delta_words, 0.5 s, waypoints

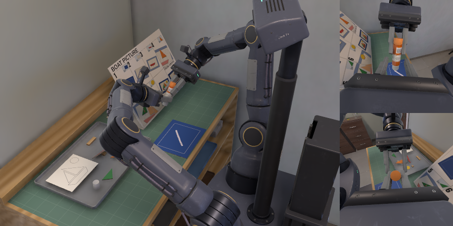R -9 835 1275, -63 50 -59, -68 0 73, 23. L -32 850 1253, 64 50 59, 68 0 -73, 45. Base. Camera 1053, -1 60 80, 100 1 0

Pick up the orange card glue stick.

R right 0 close 22 L right 25 down 21 away 23 tipaway 0 close 40 B500500500
